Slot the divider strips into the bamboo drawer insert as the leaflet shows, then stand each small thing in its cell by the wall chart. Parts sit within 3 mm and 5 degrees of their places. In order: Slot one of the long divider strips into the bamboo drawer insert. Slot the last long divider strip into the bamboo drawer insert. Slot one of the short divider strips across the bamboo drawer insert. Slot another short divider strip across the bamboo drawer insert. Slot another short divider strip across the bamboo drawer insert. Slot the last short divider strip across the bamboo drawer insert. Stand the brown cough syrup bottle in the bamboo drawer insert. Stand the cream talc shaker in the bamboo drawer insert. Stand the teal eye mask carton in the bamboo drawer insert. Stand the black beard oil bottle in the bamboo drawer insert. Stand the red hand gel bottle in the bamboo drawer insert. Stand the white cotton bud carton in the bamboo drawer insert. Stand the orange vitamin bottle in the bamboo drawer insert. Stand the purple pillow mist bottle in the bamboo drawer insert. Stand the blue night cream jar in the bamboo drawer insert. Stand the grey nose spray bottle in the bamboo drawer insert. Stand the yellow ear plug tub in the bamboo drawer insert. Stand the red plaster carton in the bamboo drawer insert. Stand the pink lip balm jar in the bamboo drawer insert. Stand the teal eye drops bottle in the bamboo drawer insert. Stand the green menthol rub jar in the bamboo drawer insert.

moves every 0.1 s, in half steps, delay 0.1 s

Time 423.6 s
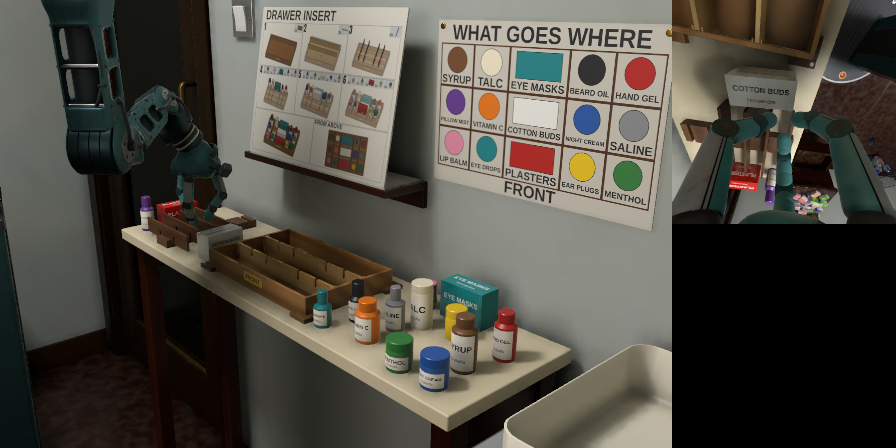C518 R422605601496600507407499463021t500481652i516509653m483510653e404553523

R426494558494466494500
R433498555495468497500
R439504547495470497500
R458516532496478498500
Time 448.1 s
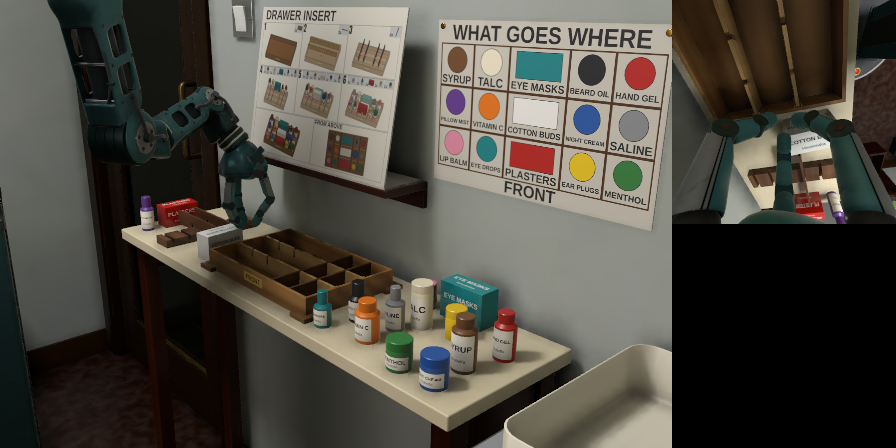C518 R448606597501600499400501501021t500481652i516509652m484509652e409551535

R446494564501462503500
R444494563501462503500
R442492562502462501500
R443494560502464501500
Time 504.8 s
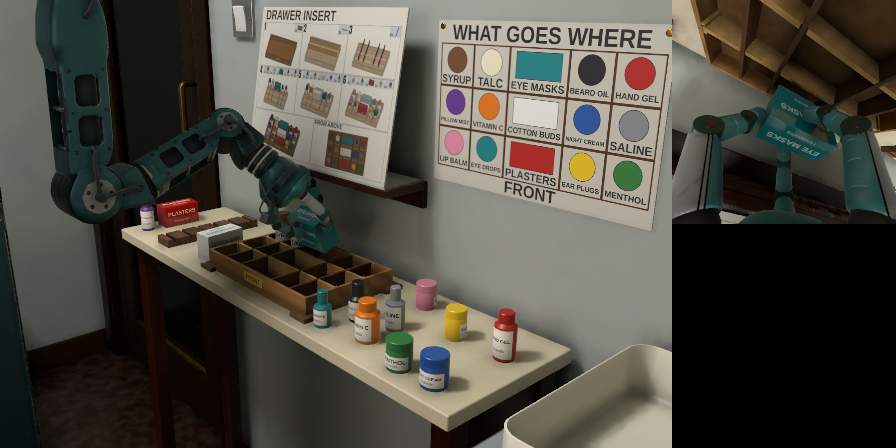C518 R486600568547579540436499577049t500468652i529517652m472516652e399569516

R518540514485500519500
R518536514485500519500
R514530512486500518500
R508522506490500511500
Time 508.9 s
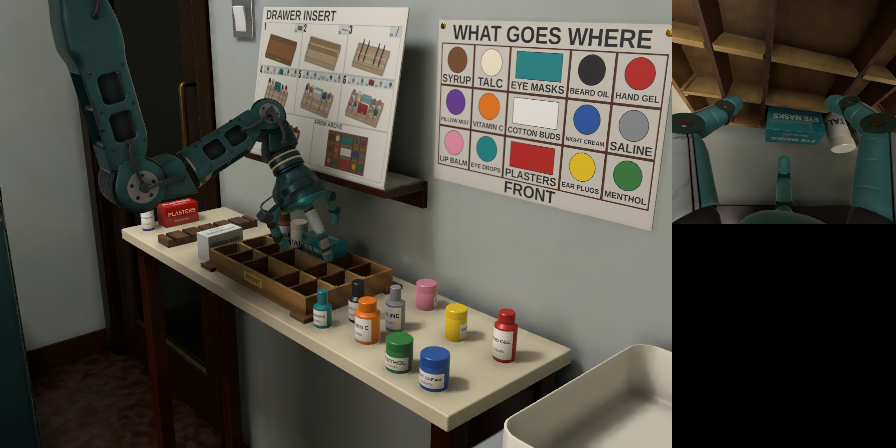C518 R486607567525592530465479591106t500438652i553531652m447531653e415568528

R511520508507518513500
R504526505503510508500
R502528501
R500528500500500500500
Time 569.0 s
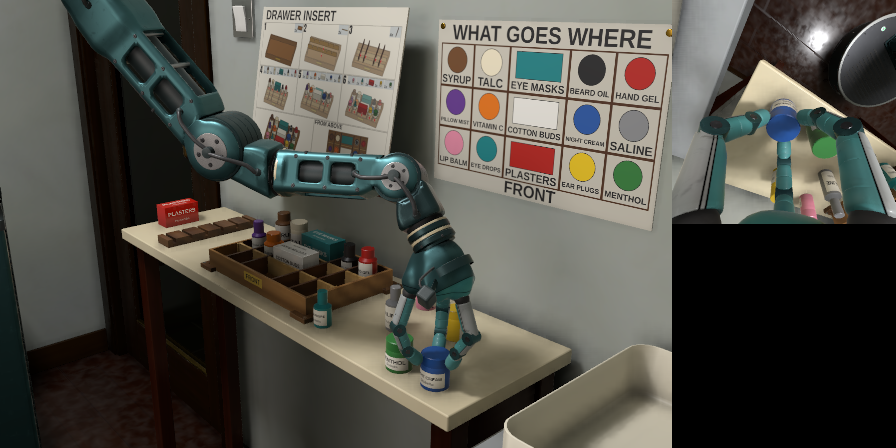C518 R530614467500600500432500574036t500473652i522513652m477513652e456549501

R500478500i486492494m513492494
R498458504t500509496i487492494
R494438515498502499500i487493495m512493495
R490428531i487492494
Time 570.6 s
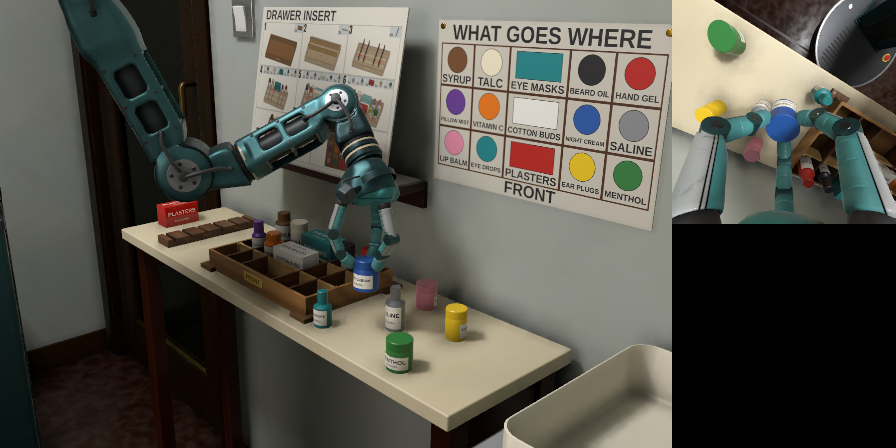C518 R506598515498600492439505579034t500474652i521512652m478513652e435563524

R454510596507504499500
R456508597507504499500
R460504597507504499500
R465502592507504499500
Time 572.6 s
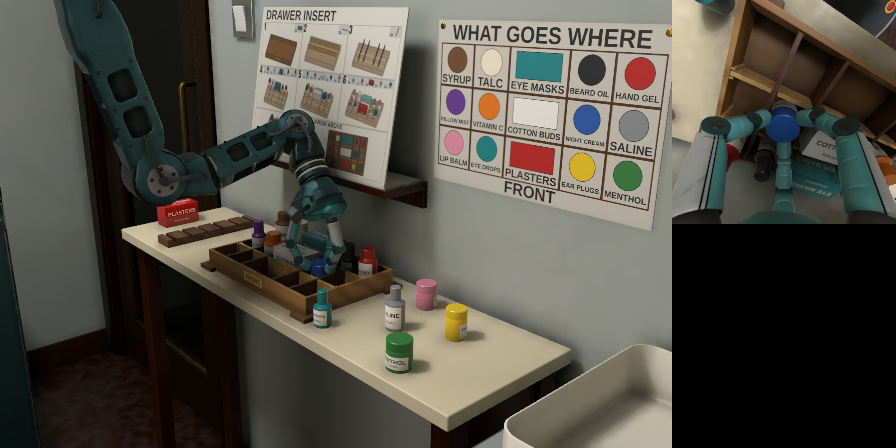C518 R489613551503600502443500582034t500474651i521512651m478513652e422567531

R498504499m516490492
hold
Rt500509496i488493495m513492494
Rt500503499i496497499m504497499
Rt500499500i501500500m499500500
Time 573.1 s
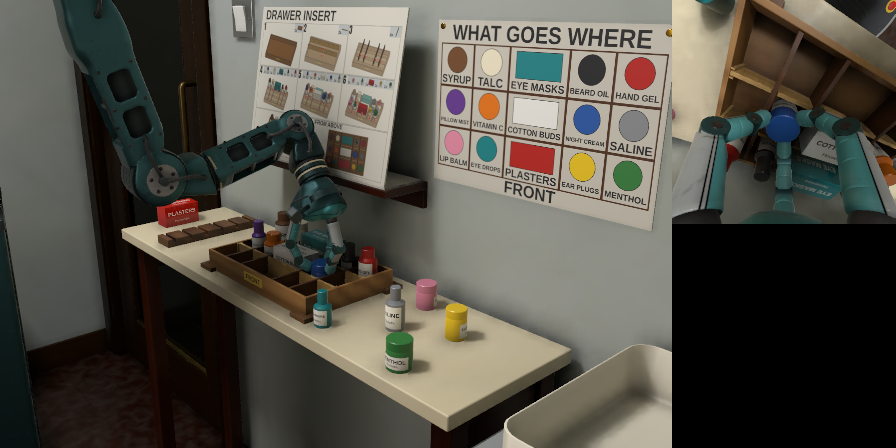C518 R489613551503600502443500582034t500474651i521512652m478513652e422567531

Rt500499500m499501500
Rt500498500i502501500m499501500
Rt500498500i502501500m498501500
Rt500498500i502501500
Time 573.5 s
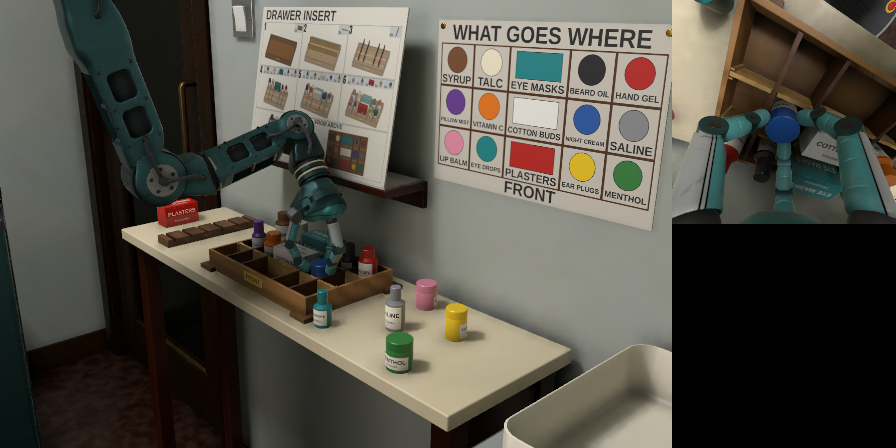C518 R489614551503600502443500582038t500472651i522513652m476514652e421567531

Rt500498500
R501498498t500500501i499499500m502499500
R501480498t500505501i497498500m504498500
R505462496t500508501
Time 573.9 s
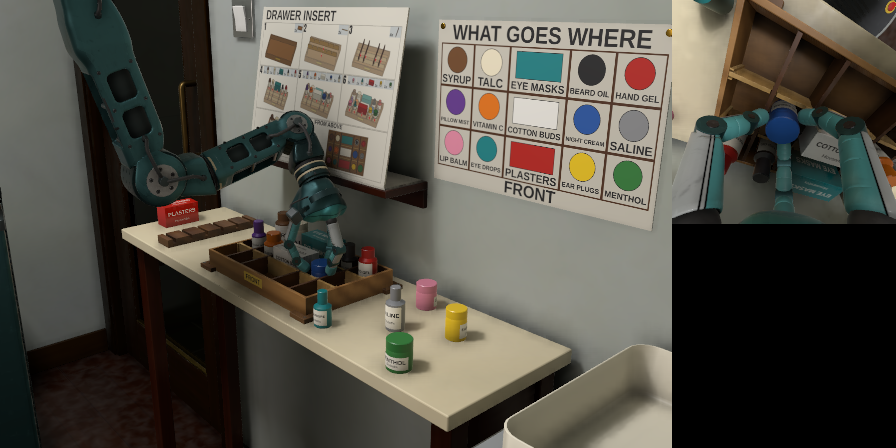C518 R489614551503600502443500582041t500471651i524514652m475515652e421567530

R513458484t500504500i497498500m504498500
R524466467500498500500t500503500i497498500m504498500
R542476443499494502500t500509496i488493495m512493495
R558482424499492502500t500501500i500500501m501499500
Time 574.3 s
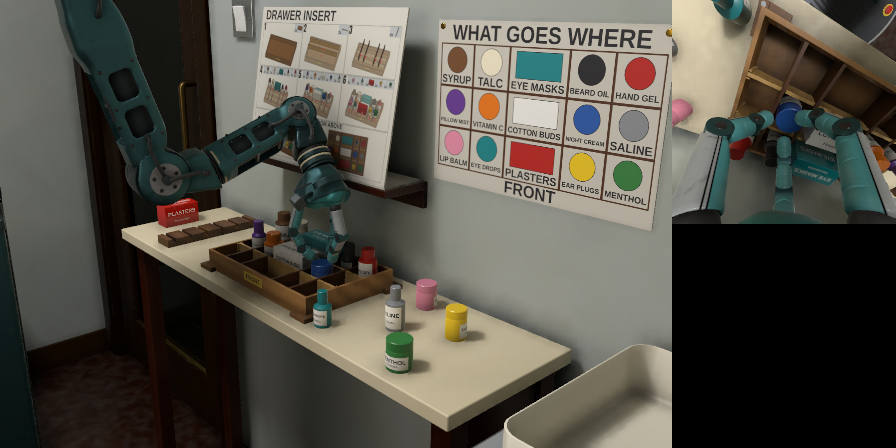C518 R491606548503600502442500582031t500477652i520512652m479512652e424566530

R564486414499492502500t500504499i495497498m506497498
R565484410497492501500t500509497i489494495m512493495
R565482412497492501500t500498502i503501502m497502502
R564478414497492501500t500495502
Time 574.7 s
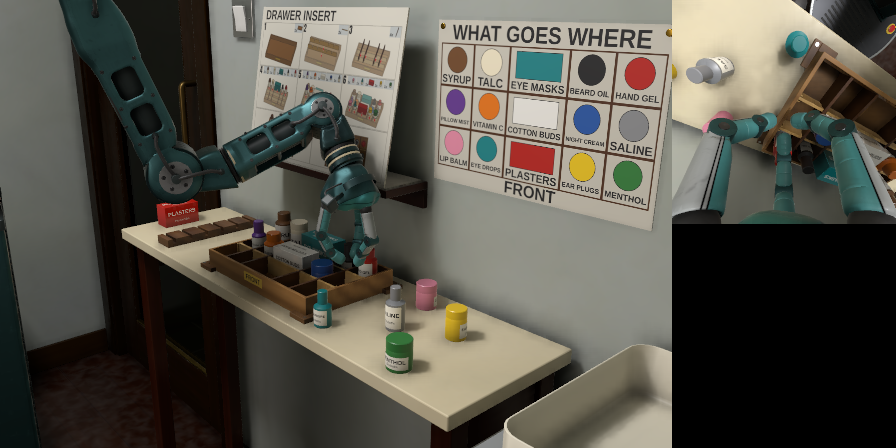C518 R504603531501600502438499578015t500483650i513508650m487508650e431564527

R558480420498492499500i509505504
R553484429498492499500
R538498450
R522512471498498499500
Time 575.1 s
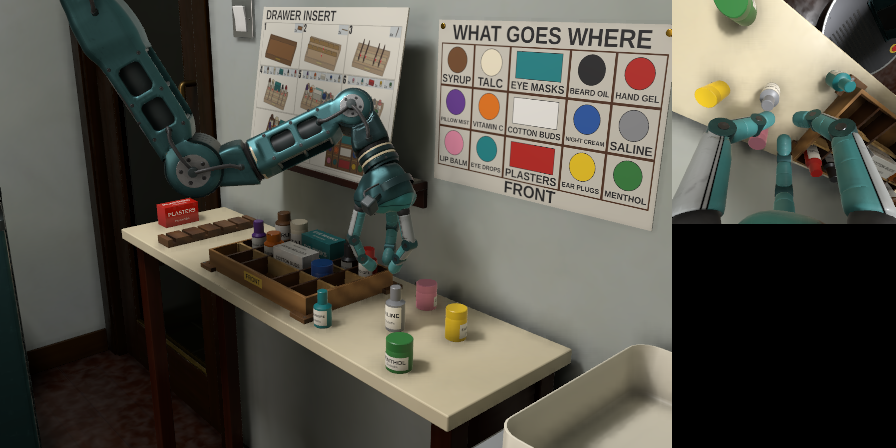C518 R517599514500600501433499574026t500478652i518511652m481511653e442560522

R509512487
R502504496
hold
hold
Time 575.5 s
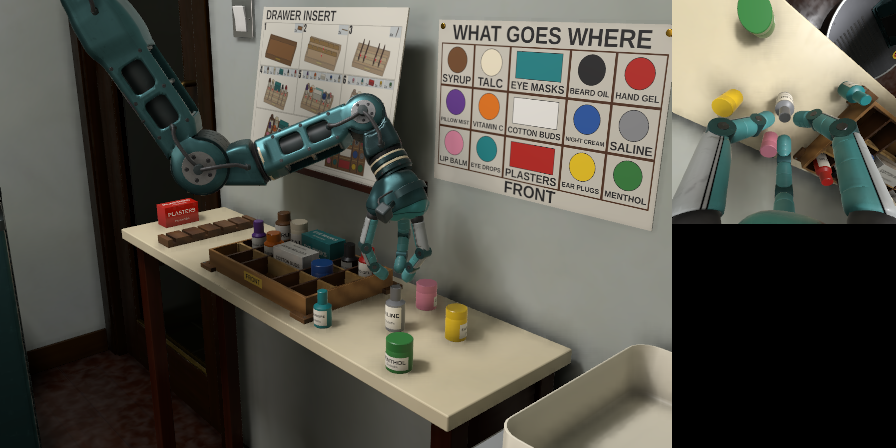C518 R520601510500600500433500574027t500478652i519511652m481511653e444559521

hold
R501520503
R501540503
R499542502
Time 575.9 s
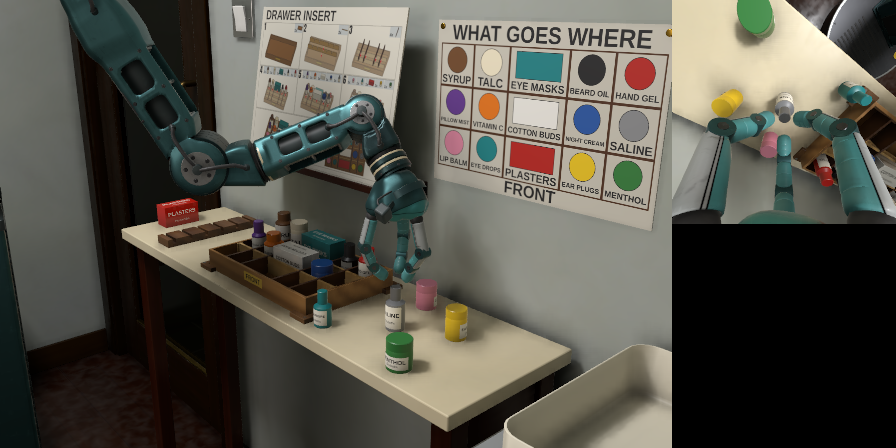C518 R520602510500600500433500574027t500478652i519511652m481511653e443559521

R500530500
R500516500
R500506500
hold
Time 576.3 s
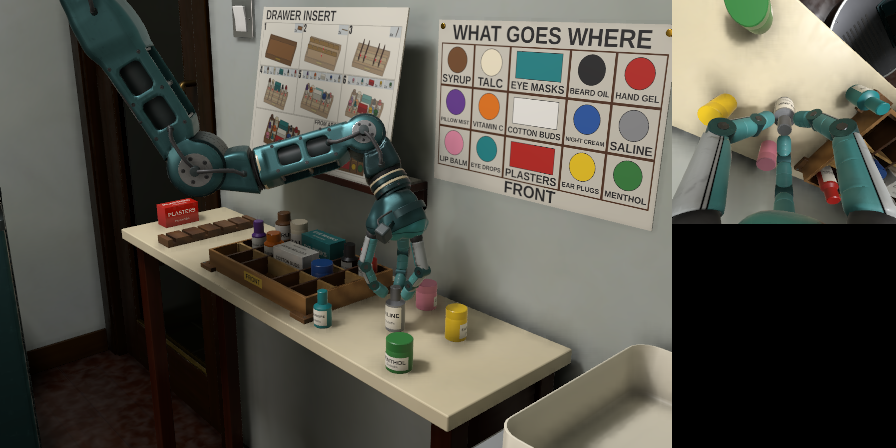C518 R520609510500600500433500574027t500478652i519511652m481511653e442560521

Rt500503500i498499500m503498500
Rt500505500i496498500m505497500
hold
Rt500505500i496498500m505497500
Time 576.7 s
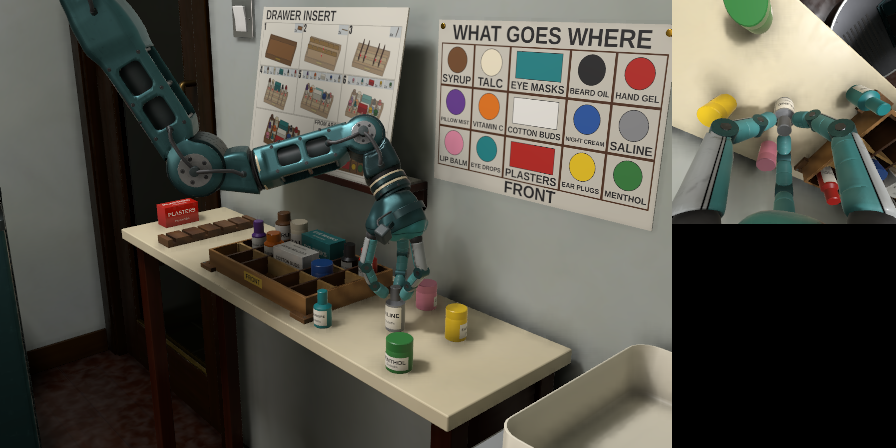C518 R520609510500600500433500574021t500482652i517510652m484509653e442560521

Rt500504500i496498500
Rt500505498i493496497m508496496
Rt500510494i486492492m515492491
Rt500511494i486492491m516491490
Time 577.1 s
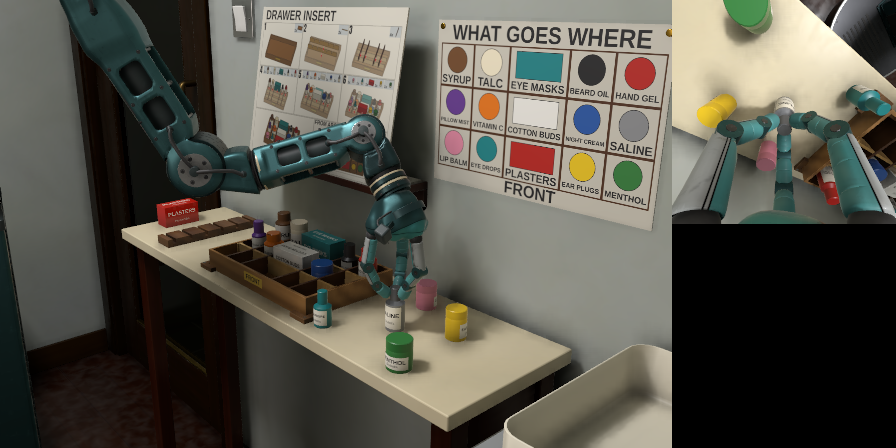C518 R520609510500600500433500574014t500485652i514508652m487507653e442560521

R500496500t500510495i487493492m513492492
R499482502t500510495i486492492m515491491
R494466506t500512494i485491491m516491490
R484460521501498498500i484491490m517490489
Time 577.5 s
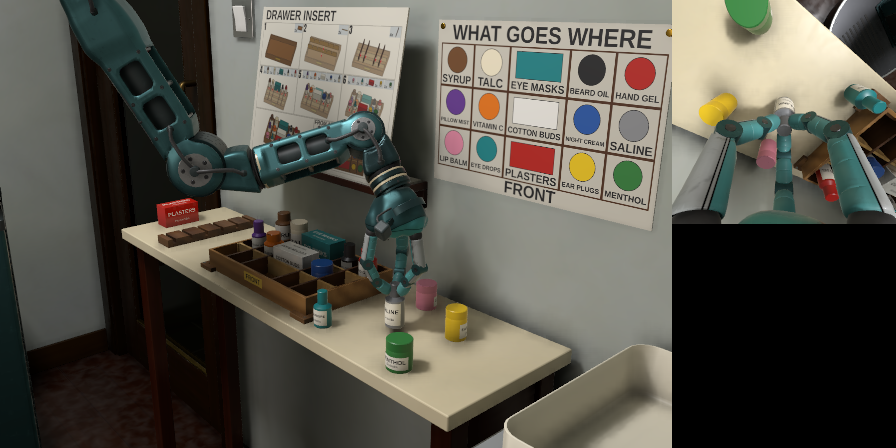C518 R519608511500600500433500574012t500486651i513507651m488507652e442560521

R471464539503498499500t500513494i483490490
R459468560504498497500m518490489
R451470576504498497500t500513493i483490489
R446474580504496497500
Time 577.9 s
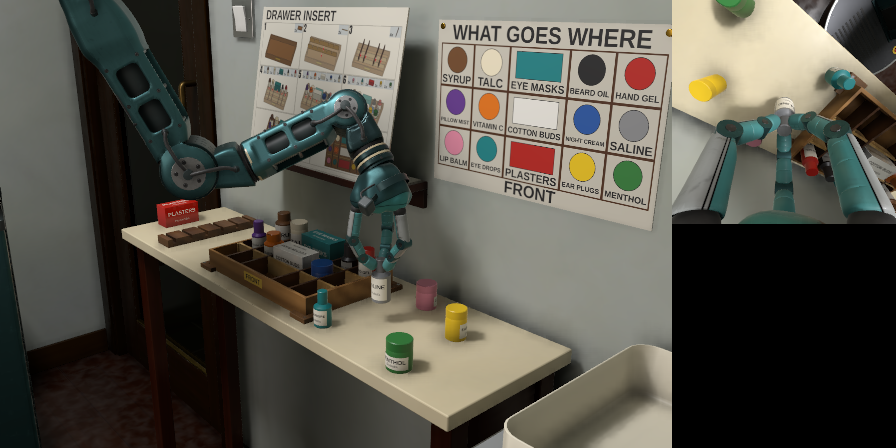C518 R514600518502600501432500573012t500486651i513507651m488507652e438562523

R446478576503496499500
R446482569501496503500
R452486561497498505500
R467498546494498506500
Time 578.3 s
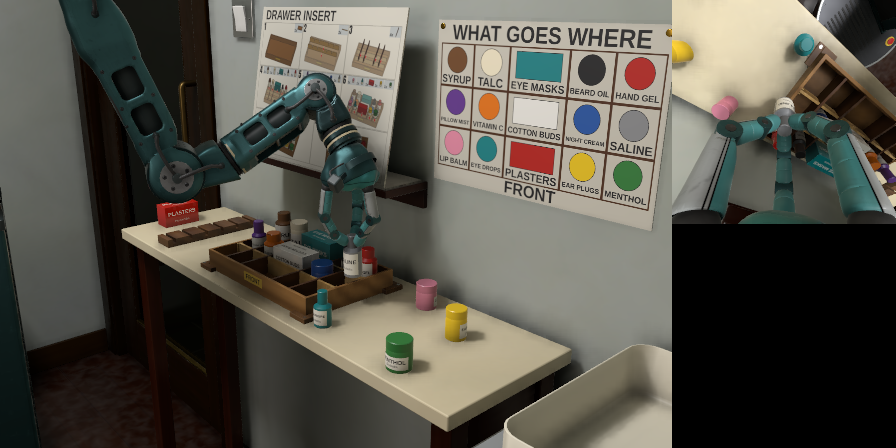C518 R501595535503600502430500571012t500486651i513507651m488507652e431564528

R481506531
R492508516498500504500
hold
R502500501
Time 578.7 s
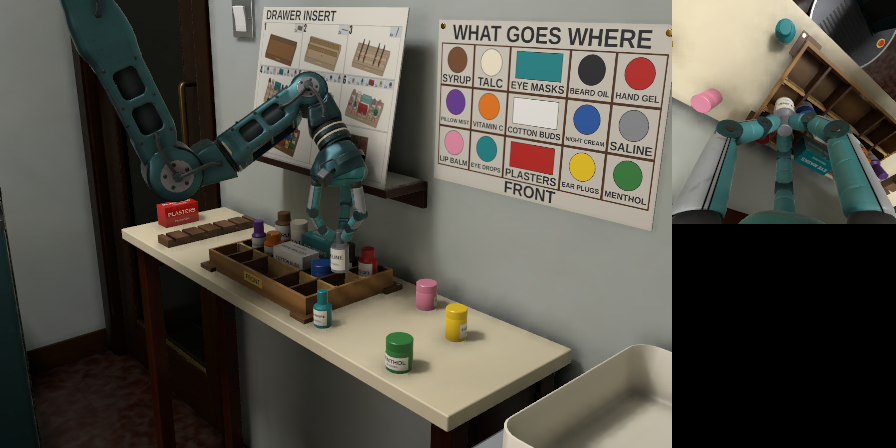C518 R497595541500600500429501571012t500486651i513507651m488507652e429565530

R502500501502500501500
R500500500
hold
hold
hold
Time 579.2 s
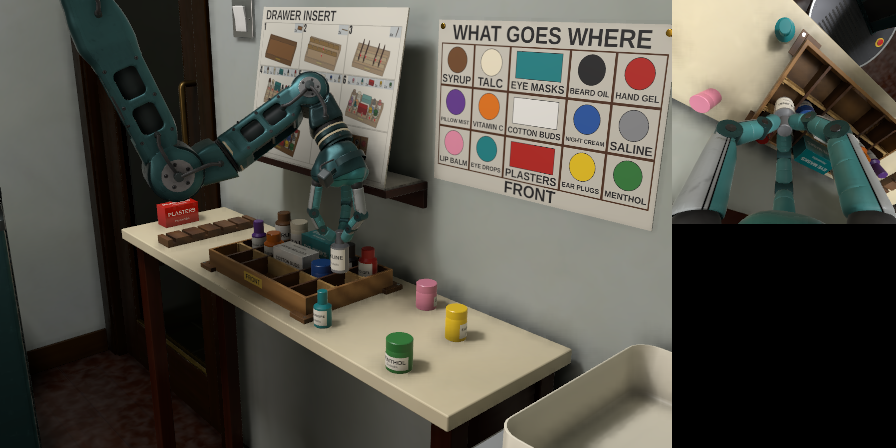C518 R498595541500600500429500571012t500486651i513507651m488507652e429564530

R500520500501500498500
R500540500
R498552499499502497500
R500548500
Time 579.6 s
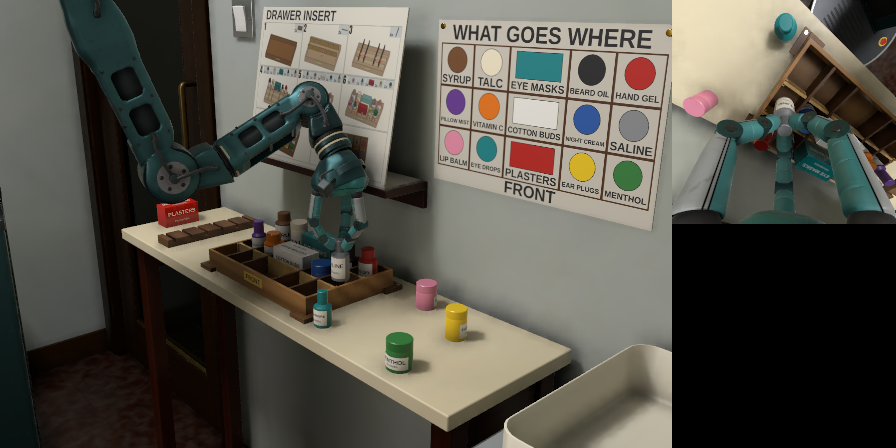C518 R498601541500600501430500571012t500486651i513507651m488507652e428565529

R499538502
R499524502
R500512500
hold
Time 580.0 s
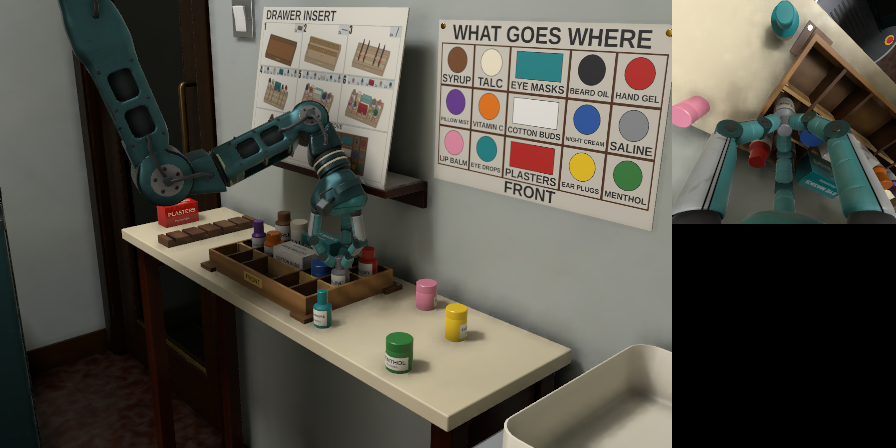C518 R498608541501600500430501571012t500486651i513507651m488507652e425566529

hold
hold
Rt500506497i491495495m509495495
Rt500499500i499500500m501500500
Ri501500500m499500500
Rt500499500i501501500m499501500
Rt500498500i502501500m498501500
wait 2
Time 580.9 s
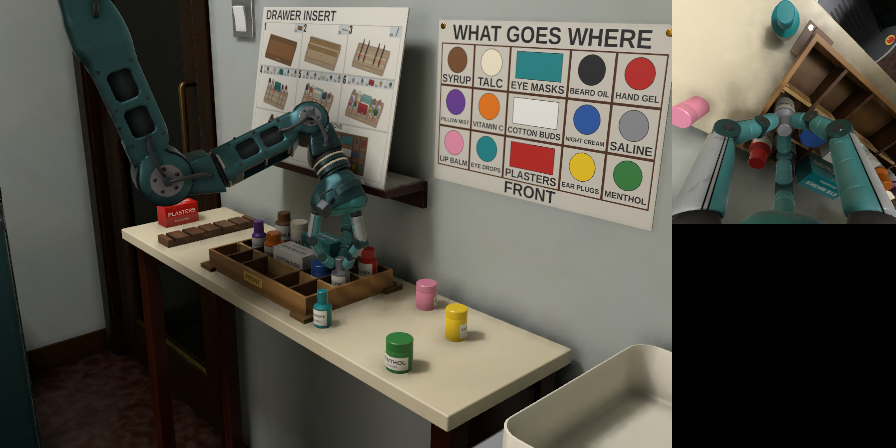C518 R498608541501600500430501571017t500483652i515509652m486508652e425566529

hold
R500490500t500495500i504502500m495503500
R500472500t500489500i509505500m490506500
R505464491502498501500t500489501i509505501m490506500
R511472479503496499500i507504501
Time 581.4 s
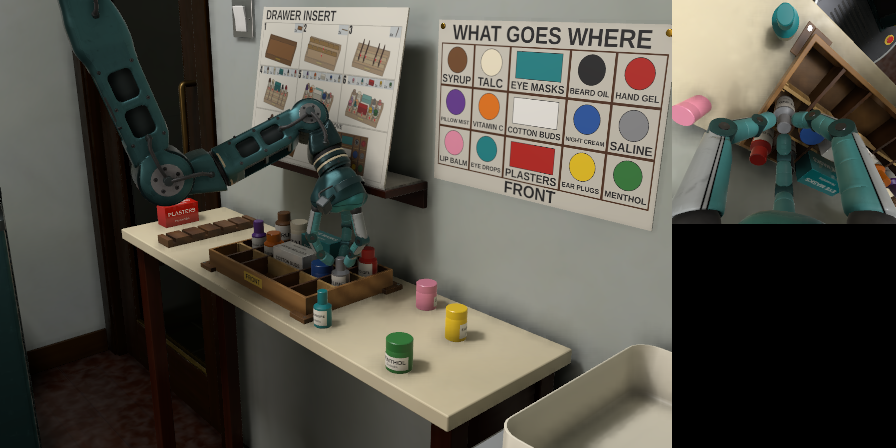C518 R498605541502600500430501572027t500478652i519511652m481511652e426566529

R528486460504492497500
R545500440504488497500
R564506430504484497500t500499500
R577506432501482498500
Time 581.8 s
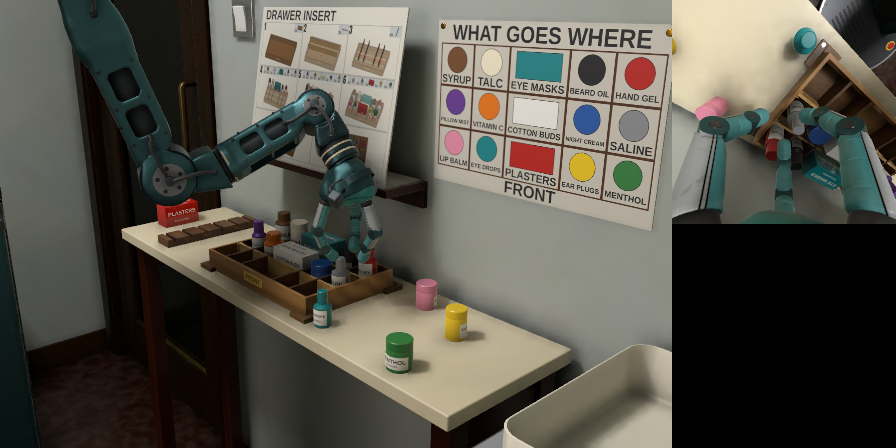C518 R503602533502600503426500568042t500471653i525514653m474515652e429565527

R585506434498480499500
R586506435496482500500
R586504435496482500500
R585502434496482500500
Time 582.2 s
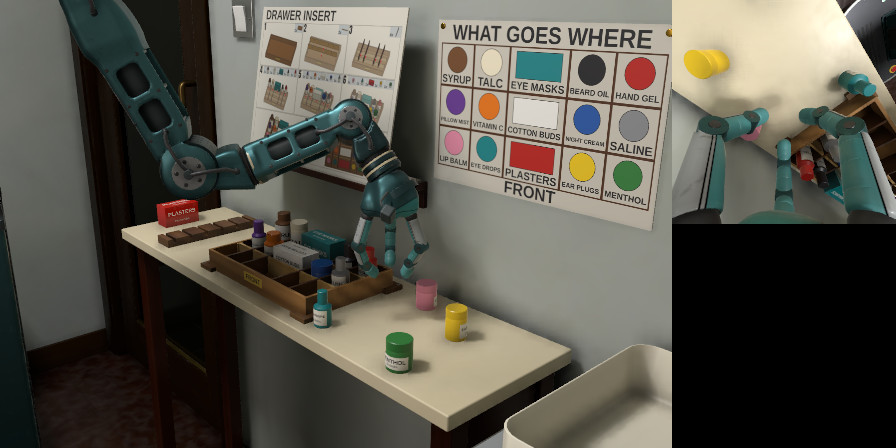C518 R520603519502600503418500557043t500470653i525515653m474515652e441561522

R584500436497482501500
R578500442497484501500
R565504455498486499500
R543514471498490499500
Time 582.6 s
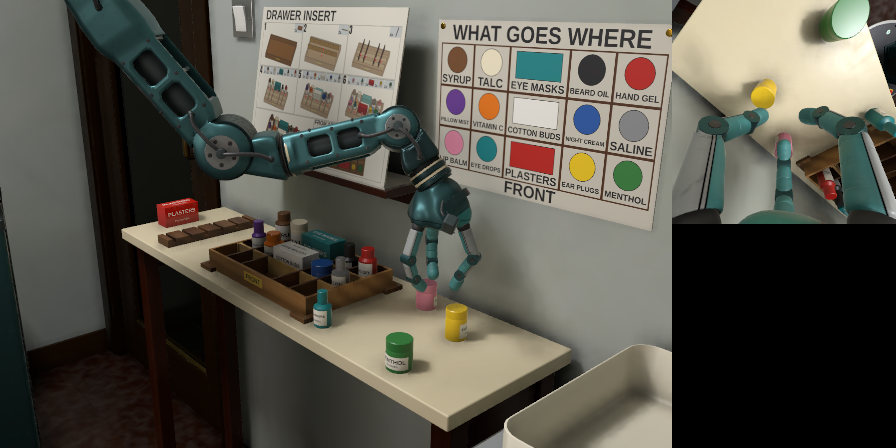C518 R537604506500600501412499547043t500470653i525515653m474515652e456551517

R523516487
hold
hold
hold
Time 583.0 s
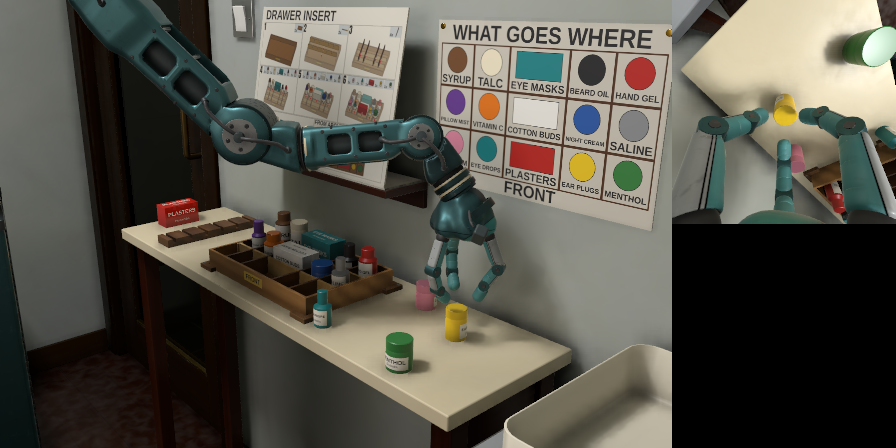C518 R543606502499600500410499543043t500470653i525515653m474515652e462546515

hold
hold
R500522500
R498540499
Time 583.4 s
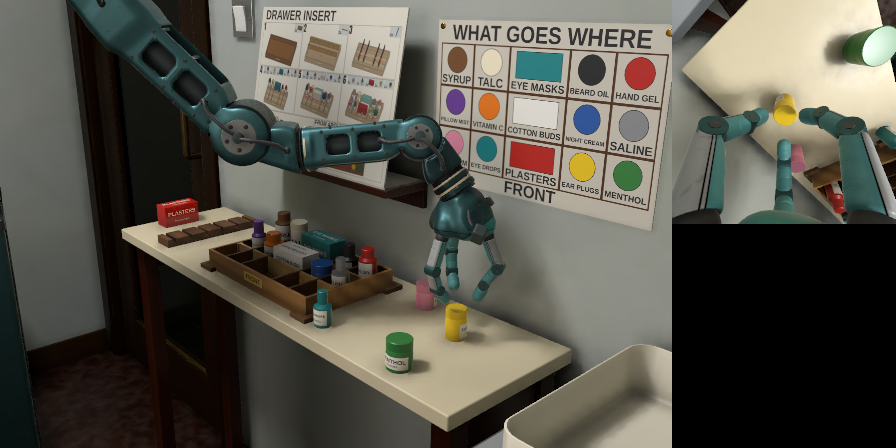C518 R543606502500600500410500543043t500470653i525515653m474515652e461546515

R498542499
R500530500
R500516500
hold
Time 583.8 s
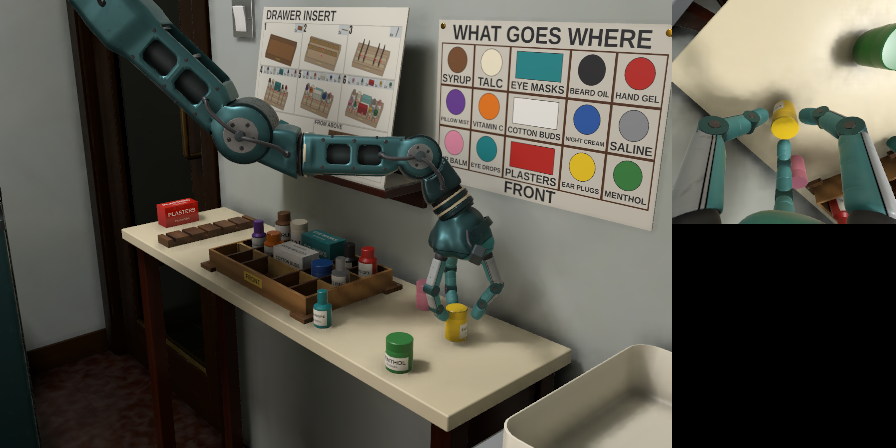C518 R543614502500600500410500543043t500470653i525515653m474515652e462546515

hold
Rt500503500i497498500m502499500
Rt500505500i495497500m504498500
Rt500505500
Rt500505500i496498500m504498500
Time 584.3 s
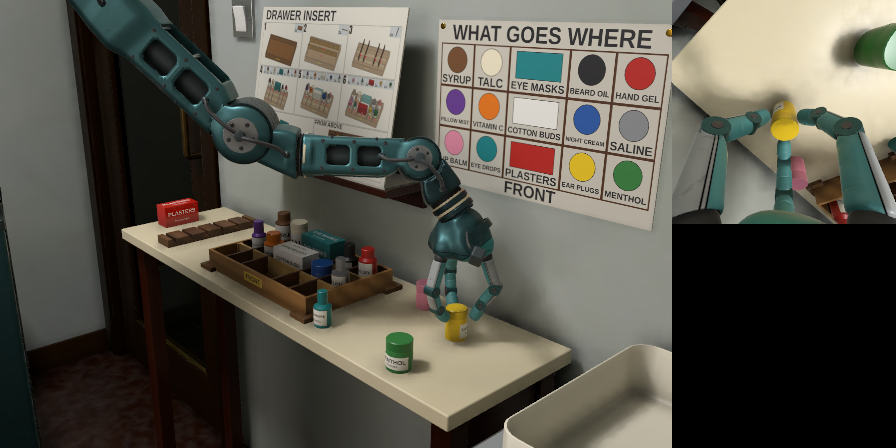C518 R543614502500600500410500543036t500474653i522513653m476514652e462546515

Rt500502500i499499500m502499500
R500500500t500506498i493496497m507496498
Rt500510495i486492493m513493494
Rt500513494i483490491m516491492
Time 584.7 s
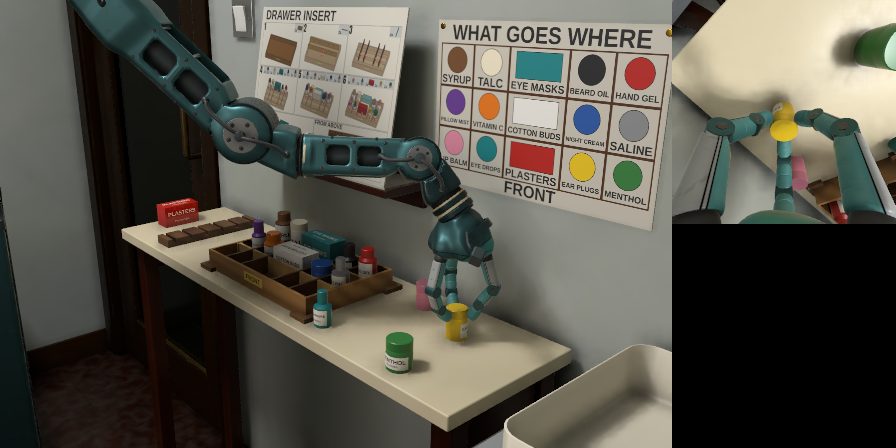C518 R543614502500600500410500543029t500477652i519511652m479512652e462546515

R500498500t500511495i486492493m514492493
R497482501i486492493
R491468504m514492493
R473462517i485492493
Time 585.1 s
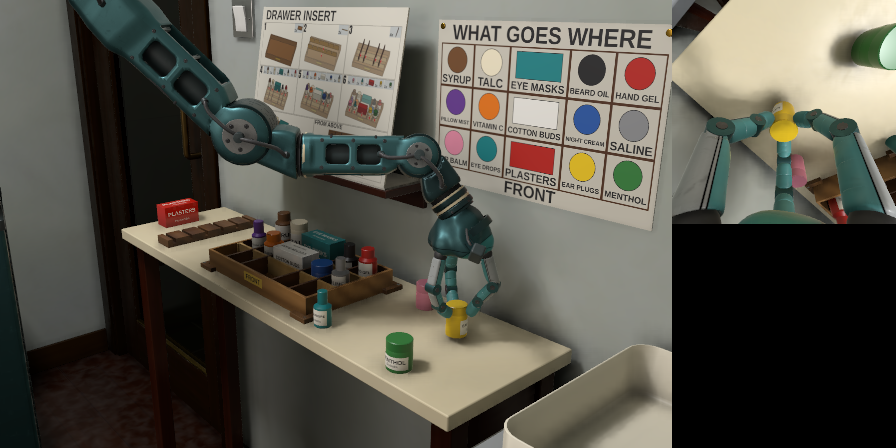C518 R543612502500600500410500543027t500478652i518511652m480512652e462546515

R450468530
R427476543
R413482554
R404488558
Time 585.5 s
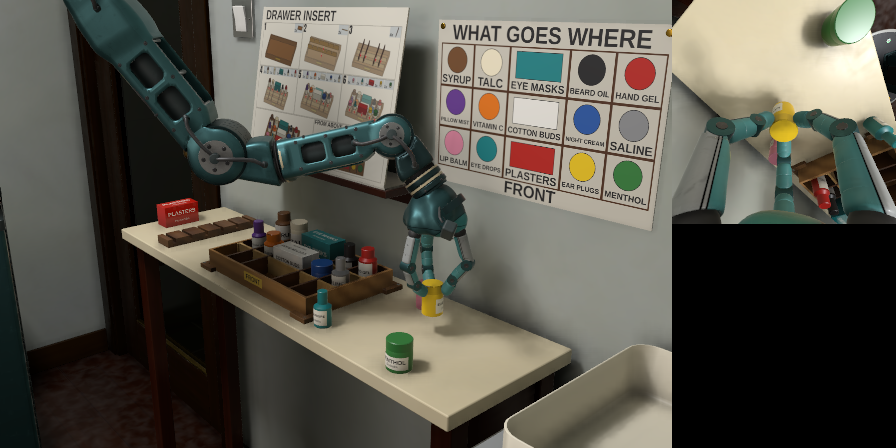C518 R532606509501600500410501543027t500478652i518511652m480511652e452554517

R404490558
R405488556
R407486557
R404484558
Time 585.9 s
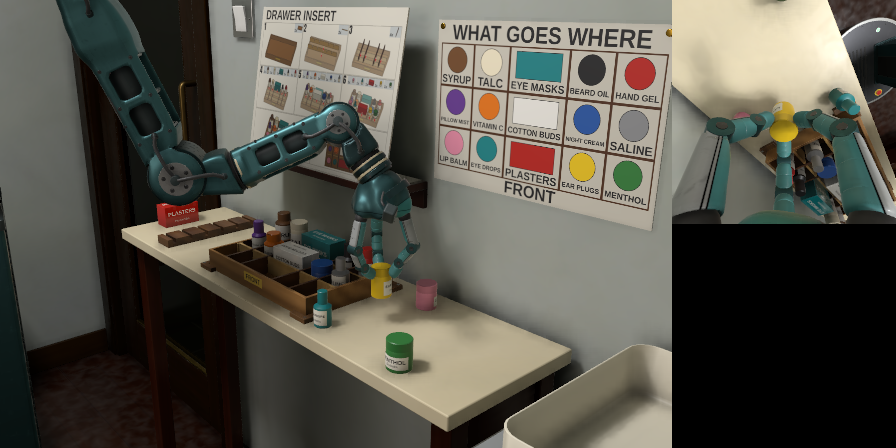C518 R512603520501600500410501543027t500478652i518511652m480511652e434564522

R404484558
R404484558
R408484555
R414488552
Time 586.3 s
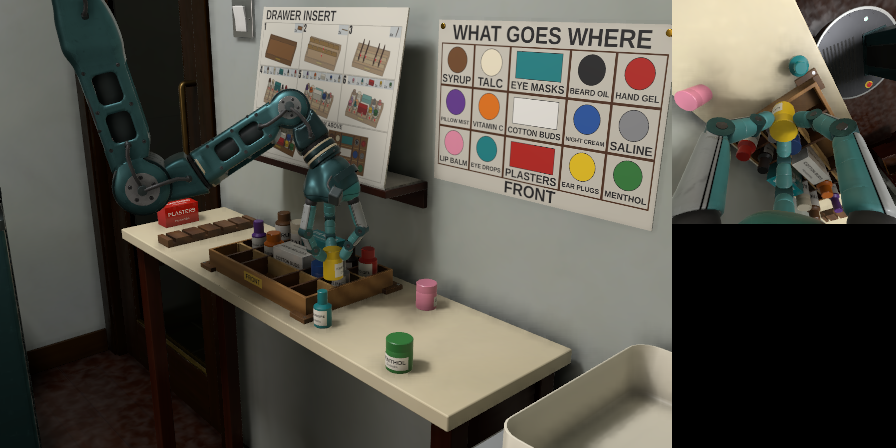C518 R492600532501600500410501543027t500478652i518511652m480511652e419568523

R423494548
R444508534
R466520521
R486516509
